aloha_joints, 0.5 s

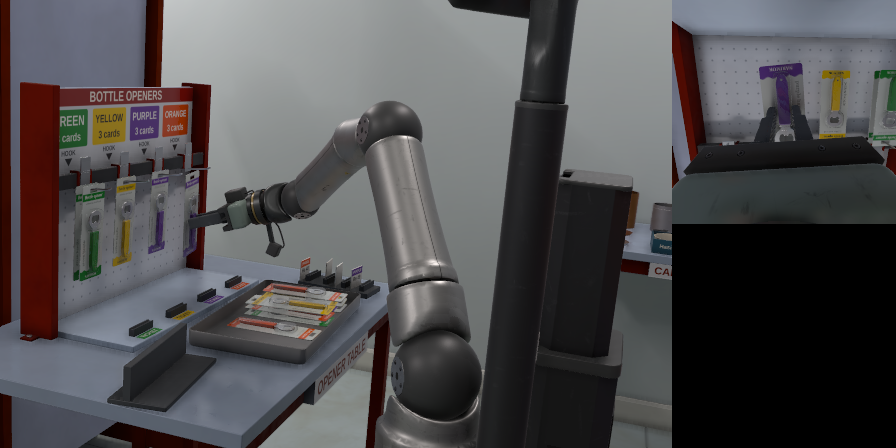R joints 55 35 9 87 90 46 58, 628 -419 949, 95 6 -31, -9 99 -8, 22. Torso joints 340. Base. Camera -153 1003 1279, 32 -93 -19, -94 -34 7
[0.963, 0.618, 0.157, 1.521, 1.563, 0.796, 1.010, 0.20, 0.340, 0.000, 0.000, 0.000]

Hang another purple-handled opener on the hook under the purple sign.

[0.928, 0.628, 0.159, 1.495, 1.593, 0.711, 1.105, 0.00, 0.340, 0.000, 0.000, 0.000]
